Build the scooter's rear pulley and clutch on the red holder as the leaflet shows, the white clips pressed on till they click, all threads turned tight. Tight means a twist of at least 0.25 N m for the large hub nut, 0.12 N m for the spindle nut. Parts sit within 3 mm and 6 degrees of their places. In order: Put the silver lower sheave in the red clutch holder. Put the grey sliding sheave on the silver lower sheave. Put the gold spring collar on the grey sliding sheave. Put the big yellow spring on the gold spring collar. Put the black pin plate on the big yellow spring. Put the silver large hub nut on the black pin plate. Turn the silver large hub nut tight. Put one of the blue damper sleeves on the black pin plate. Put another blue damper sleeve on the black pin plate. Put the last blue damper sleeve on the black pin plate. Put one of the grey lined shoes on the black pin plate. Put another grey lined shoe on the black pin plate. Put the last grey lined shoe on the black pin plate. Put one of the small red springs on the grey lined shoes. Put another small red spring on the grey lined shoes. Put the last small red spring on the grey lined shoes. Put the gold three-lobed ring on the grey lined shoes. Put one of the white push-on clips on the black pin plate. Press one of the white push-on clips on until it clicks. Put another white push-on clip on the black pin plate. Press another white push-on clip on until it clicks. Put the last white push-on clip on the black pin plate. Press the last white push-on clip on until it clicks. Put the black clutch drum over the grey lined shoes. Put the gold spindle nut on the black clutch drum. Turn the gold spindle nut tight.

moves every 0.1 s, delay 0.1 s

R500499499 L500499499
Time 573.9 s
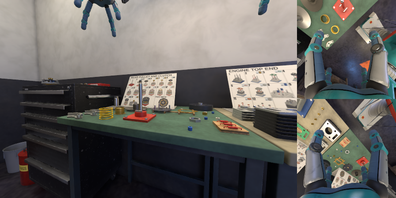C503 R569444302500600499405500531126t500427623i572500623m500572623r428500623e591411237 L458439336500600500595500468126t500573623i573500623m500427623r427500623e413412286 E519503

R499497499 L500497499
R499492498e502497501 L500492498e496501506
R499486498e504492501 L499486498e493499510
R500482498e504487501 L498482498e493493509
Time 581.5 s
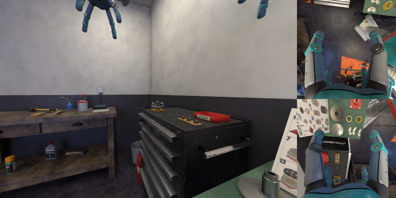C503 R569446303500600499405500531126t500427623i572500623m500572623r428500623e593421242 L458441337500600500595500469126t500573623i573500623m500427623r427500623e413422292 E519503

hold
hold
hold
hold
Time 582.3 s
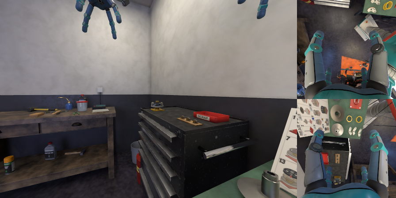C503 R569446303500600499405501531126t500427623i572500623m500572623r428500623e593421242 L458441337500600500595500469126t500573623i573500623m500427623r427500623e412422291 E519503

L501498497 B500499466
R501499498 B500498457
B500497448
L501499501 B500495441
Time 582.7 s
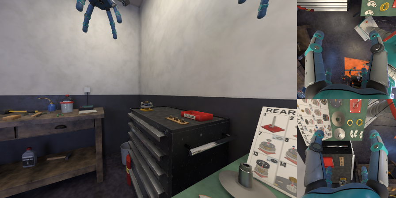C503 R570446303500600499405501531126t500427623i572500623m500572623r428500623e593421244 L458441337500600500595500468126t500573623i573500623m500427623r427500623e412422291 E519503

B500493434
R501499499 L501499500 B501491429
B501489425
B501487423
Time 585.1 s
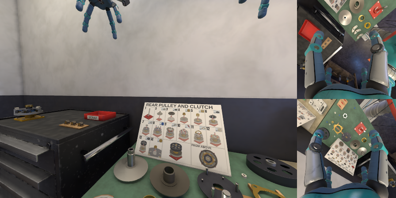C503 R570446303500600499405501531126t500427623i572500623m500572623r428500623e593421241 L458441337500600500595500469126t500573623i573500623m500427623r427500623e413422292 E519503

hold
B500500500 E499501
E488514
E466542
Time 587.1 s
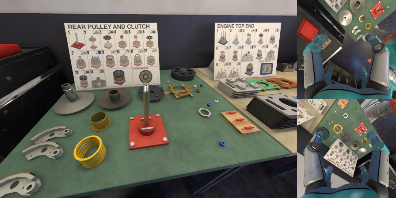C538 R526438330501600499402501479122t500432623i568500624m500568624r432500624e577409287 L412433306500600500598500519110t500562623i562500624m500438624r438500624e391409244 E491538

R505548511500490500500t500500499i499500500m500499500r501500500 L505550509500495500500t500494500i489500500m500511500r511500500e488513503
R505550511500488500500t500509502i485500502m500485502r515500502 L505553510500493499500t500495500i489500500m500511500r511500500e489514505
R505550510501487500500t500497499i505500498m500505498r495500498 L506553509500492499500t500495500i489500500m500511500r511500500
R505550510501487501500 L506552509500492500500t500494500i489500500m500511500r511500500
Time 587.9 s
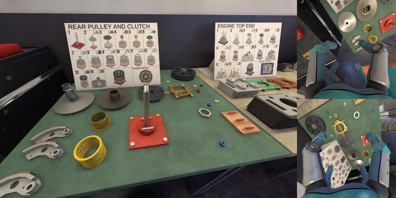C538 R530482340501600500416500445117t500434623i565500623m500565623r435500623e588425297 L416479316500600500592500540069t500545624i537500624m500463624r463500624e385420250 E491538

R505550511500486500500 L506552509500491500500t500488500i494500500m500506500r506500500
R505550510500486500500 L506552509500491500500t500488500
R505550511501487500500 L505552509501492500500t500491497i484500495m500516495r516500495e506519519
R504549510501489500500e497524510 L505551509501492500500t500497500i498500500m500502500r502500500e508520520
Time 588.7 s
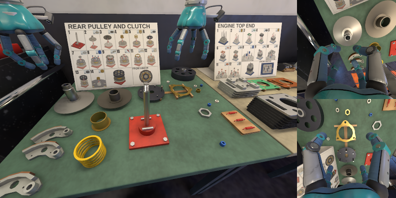C538 R533525349501600500441500419118t500434623i565500623m500565623r435500623e587447307 L421526325500600499580500560044t500529623i528500623m500472623r472500623e389438267 E491538

R501510501501499500500 L504531505
L502523503500498500500
R500499499 L501512502
hold
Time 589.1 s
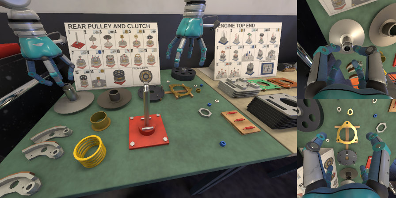C538 R533529350500600500442500418118t500434623i565500623m500565623r435500623e586451308 L422539327500600500577500564044t500529623i529500623m500471623r471500623e393447273 E491538

hold
hold
hold
R501498499
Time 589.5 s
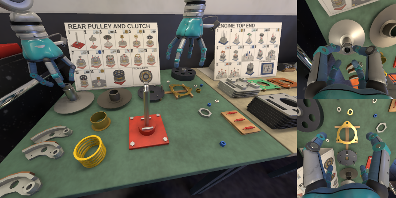C538 R533529350500600500442500419118t500434623i565500623m500565623r435500623e586451308 L423539328500600500577500564044t500529623i529500623m500471623r471500623e393448273 E491538

R501497498 L500497498
hold
hold
R500498499
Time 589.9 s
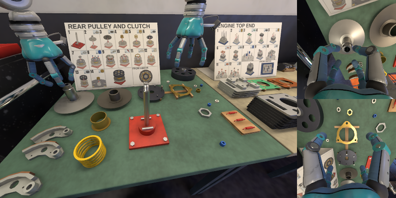C538 R534529350500600500442500419118t500434623i565500623m500565623r435500623e587451308 L423539327500600500577500564044t500529623i529500623m500471623r471500623e393448273 E491538

hold
L501501500
L502509504
L502517506
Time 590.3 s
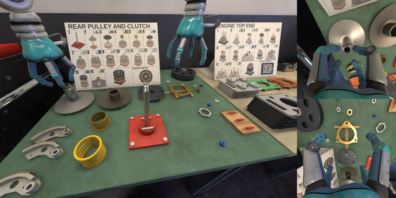C538 R534529350500600500442500419118t500434623i565500623m500565623r435500623e587451308 L423540328500600500577500564044t500529623i529500623m500471623r471500623e393448273 E491538

L501519504
L500515501
L500507499
hold
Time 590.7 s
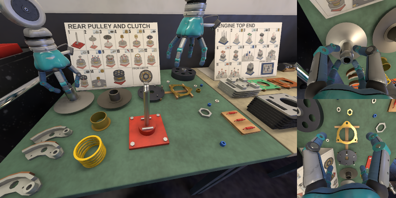C538 R534529350500600500442500419118t500434623i565500623m500565623r435500623e587450308 L423548329500600500577500563044t500529623i529500623m500471623r471500623e395454276 E491538

hold
Lt500495500i495500500m500505500r505500500
hold
Lt500495500
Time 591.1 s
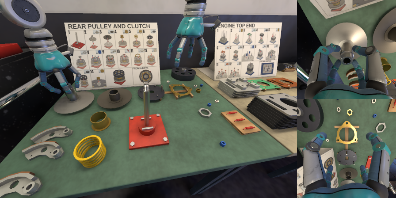C538 R534529350500600500442500419118t500434623i565500623m500565623r435500623e587451308 L423547330500600500577500564040t500527623i527500623m500473623r473500623e395454276 E491538

Lt500495500i495500500m500505500r505500500
Lt500495500i495500500m500505500r505500500
Lt500495500
L500499499t500501500i495500500m500501500r500500499
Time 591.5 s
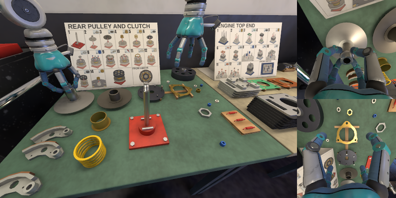C538 R534529350500600500442500419118t500434623i565500623m500565623r435500623e587451308 L423547330500600500577500564031t500522624i522500623m500478623r477500623e395454276 E491538

Lt500487494i483500492m500518492r518500492
Lt500471481i463500472m500538472r538500472
Lt500464471i456500456m500545457r546500457
Lt500468477i460500465m500541465r542500465
Li460500465m500541465
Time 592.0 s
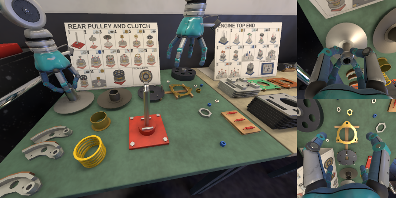C538 R534529350500600500442500419118t500434623i565500623m500565623r435500623e587451308 L423548330500600500577500564026t500520622i519500622m500480622r480500622e395454276 E491538

hold
hold
L500492499
L501486498
L505475498t500467475i458500462m500543461r543500461
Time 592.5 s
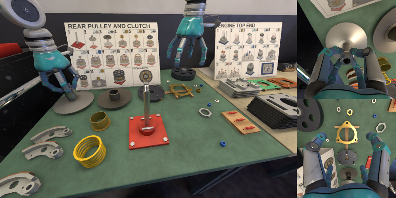C538 R534529350501600500442500419118t500434623i565500623m500565623r435500623e587450307 L423547329500600499577501564026t500520622i519500622m500480622r480500622e395454276 E491538

L511467496t500465471i456500456m500545455r545500455
L523462490t500462466i454500449m500546448r547500448
L533462484e509472497
L540466481t500463467e515472499
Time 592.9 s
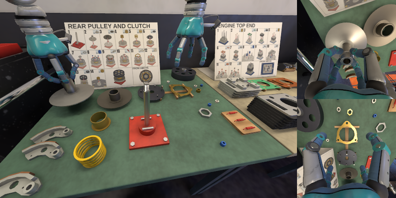C538 R534529350501600500442500419118t500434623i565500623m500565623r435500623e587450307 L430535326500600500577500564026t500519622i519500622m500480622r480500622e395447274 E491538

L541470479e517476500
L542471479e518479500
L542470480e519479500
L541471479e521480500
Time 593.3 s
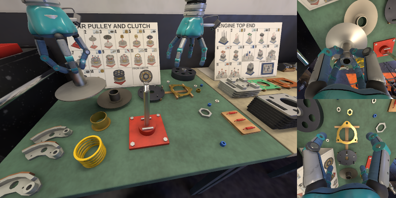C538 R534529350501600500442500419118t500434623i565500623m500565623r435500623e587451308 L448523318500600500577500563026t500519622i519500622m500480622r480500622e402436274 E491538

L542471479e522481499
L542472479e524482499
L542471480e525482498
L541471480e526483497
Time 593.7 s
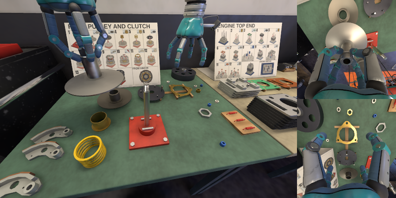C538 R534529350501600500442500419118t500434623i565500623m500565623r435500623e587451308 L466513310500600500577500563026t500519622i519500622m500480622r480500622e411427273 E491538

L541471480e527485497
L542472480e528486496
L541474480e528487496
L537478481e527490496
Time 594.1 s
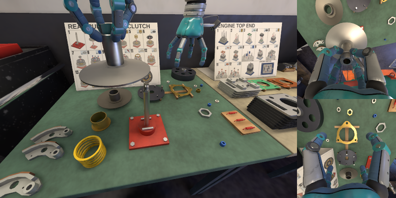C538 R534529350501600500442500419118t500434623i565500623m500565623r435500623e587451308 L485502302500600500577500563026t500519622i519500622m500480622r480500622e423420272 E491538

L532483484e524493496
L524494487e520498499
L516503491e514501501
L508509495e509504503
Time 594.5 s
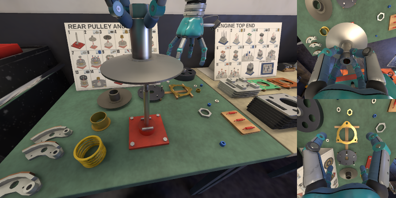C538 R534529350500600500442500419118t500434623i565500623m500565623r435500623e586451308 L497499296500600500577500563026t500519622i519500622m500480622r480500622e434418271 E491538

L502509498e504505503
L499504499e501503502
hold
L500496498
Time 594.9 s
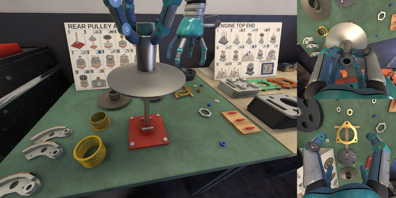C538 R534529350500600500442500419118t500434623i565500623m500565623r435500623e587451308 L498503295500600500577500563026t500519622i519500622m500480622r480500622e437419272 E491538

hold
L500496499
hold
L500497500
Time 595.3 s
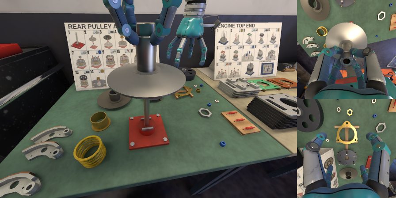C538 R534529350500600500442500419118t500434623i565500623m500565623r435500623e587451308 L498503295500600500577500563026t500519622i519500622m500480622r480500622e436419272 E491538

L500498500
L500499501
L500500502
L499500502500501500500
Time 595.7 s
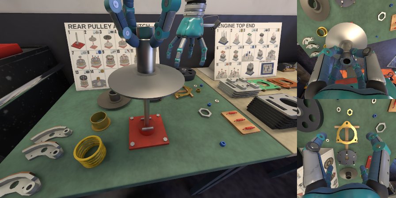C538 R534529350500600500442500419118t500434623i565500623m500565623r435500623e587451308 L498504296500600500577500563026t500519622i519500622m500480622r480500622e437420273 E491538

L499500502
L499499501
hold
L500497498
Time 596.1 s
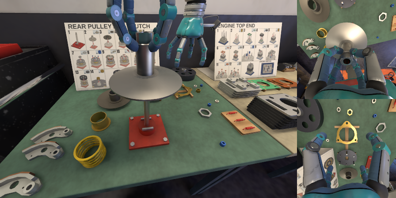C538 R534529350500600500442500419118t500434623i565500623m500565623r435500623e587451308 L498506297500600500578500563026t500519622i519500622m500480622r480500622e437421274 E491538

L501498498
L501499499
L500500499
L500500498
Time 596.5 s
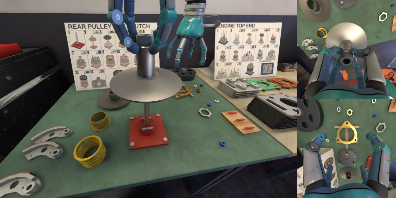C538 R534529350500600500442500419118t500434623i565500623m500565623r435500623e587451308 L498507297500600500578500563026t500519622i519500622m500480622r480500622e437422274 E491538

L500501498
L500501499
L500501499
L501500498
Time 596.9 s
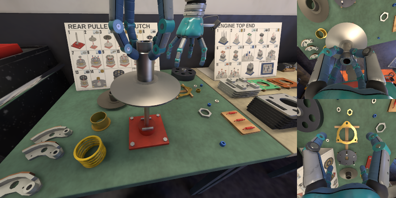C538 R534529350500600500442500419118t500434623i565500623m500565623r435500623e587451308 L498509297500600500578500563026t500519622i519500622m500480622r480500622e437423275 E491538

L501500498
L500500499
hold
L500496499
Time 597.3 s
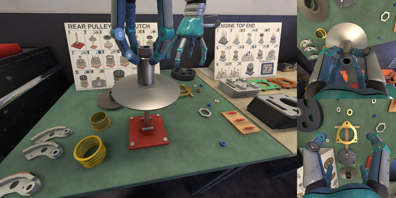C538 R534529350500600500442500419118t500434623i565500623m500565623r435500623e587451308 L498511297500600500578500563026t500519622i519500622m500480622r480500622e438424275 E491538

hold
hold
L500506499
L499517498
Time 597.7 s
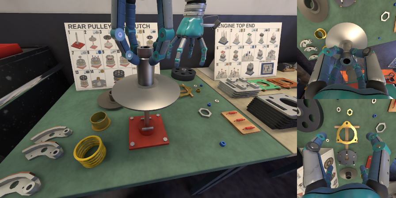C538 R534529350500600500442500419118t500434623i565500623m500565623r435500623e587451308 L498511297500600500578500563026t500519622i519500622m500480622r480500622e438424275 E491538

L499524498
L500525499t500463469m499546448
L499526498e509514506
L499526498e510514506
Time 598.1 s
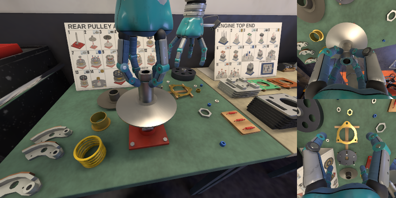C538 R534529350500600500442500419118t500434623i565500623m500565623r435500623e587451308 L498523297500600500578500563026t500519622i519500622m500480622r480500622e440429278 E491538

L499527498e509516506
L499525498e508516506
L499519498e507513504
L499512498e505509503
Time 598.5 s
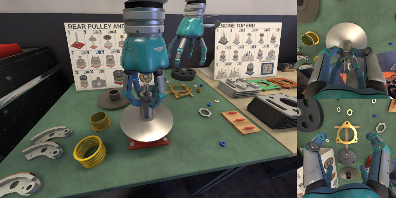C538 R534529350500600500442500419118t500434623i565500623m500565623r435500623e587451308 L498536297500600500578500563026t500519622i519500622m500480622r480500622e444436281 E491538

L499508498e503507502
L499505498e503504501
Le502503501
hold
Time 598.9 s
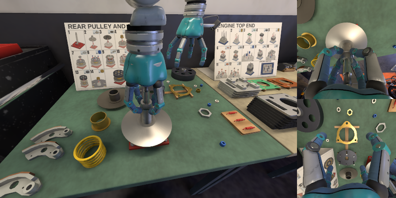C538 R534529350500600500442500419118t500434623i565500623m500565623r435500623e586451308 L498541297500600500578500563026t500519622i519500622m500480622r480500622e445440282 E491538

L499497498
hold
L499499498t500469479i460499465m499541464r541499465
Lt500488495i483500492m499518492r518500492
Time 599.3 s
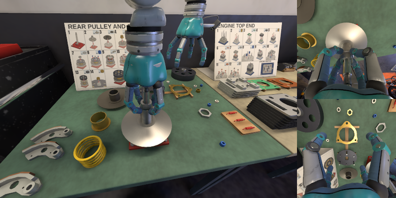C538 R534529350500600500442500419118t500434623i565500623m500565623r435500623e586451308 L498541297500600500578500563026t500519622i519500622m500480622r480500622e445440282 E491538

Lt500501500i500500501m500500501r500500501
Lt500502500i502500500m500498500r498500500
Lt500502499i502500499m500497499r498500499
Lt500502499i502500499m500497499r498500499
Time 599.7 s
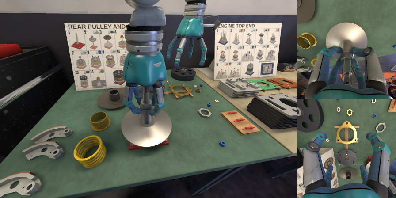C538 R534529350500600500442500419118t500434623i565500623m500565623r435500623e587451308 L498541297500600500578500563031t500523623i522500623m500478623r477500623e445440282 E491538

hold
hold
hold
L501493499
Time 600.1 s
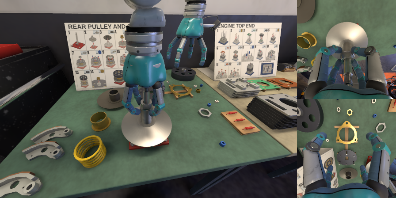C538 R534529350500600500442500419118t500434623i565500623m500565623r435500623e587451308 L498541297500600500578500563035t500525622i523500622m500476622r476500622e445440282 E491538

L500487499
L500479500
L500472500t500500501i502500501m500499501r499500501
L500464499t500501501i503500501m500498501r498500501
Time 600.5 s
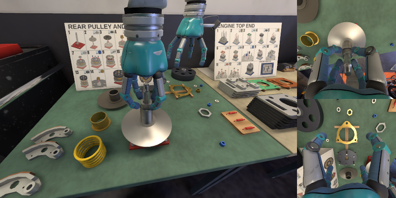C538 R534529350500600500442500419118t500434623i565500623m500565623r435500623e587451308 L498534297500600500578500563035t500525622i523500622m500476622r476500622e444437281 E491538

L499461500t500502501
L496468504
L491480510m500499500r499500500
L483494520i501500500
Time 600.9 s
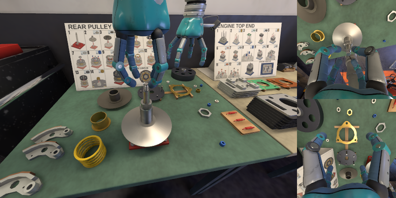C538 R534529350500600500442500419118t500434623i565500623m500565623r435500623e586451308 L496521299500600500578500563038t500526623i526500623m500474623r474500623e439429278 E491538

L475508528500499500500
L470519532e483519509
L470525534500499500500e485523509
L471528533e487527510
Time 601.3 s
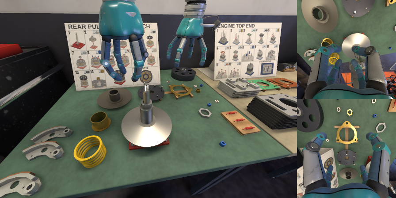C538 R534529350500600500442500419118t500434623i565500623m500565623r435500623e587451308 L485526311500600500577500564039t500526623i527500623m500473623r473500623e432434280 E491538

L471530532500499500500e488529509
L471531532
L472530531501499500500
L475527528
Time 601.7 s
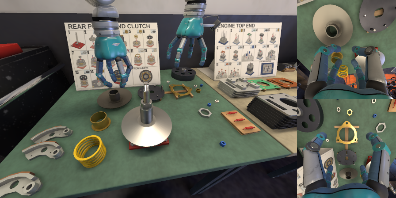C538 R534529350500600500442500419118t500434623i565500623m500565623r435500623e587451308 L472539325500600499576500565039t500526623i527500623m500473623r473500623e426446284 E491538

L478523524
L484517518
L489511512
L495505506
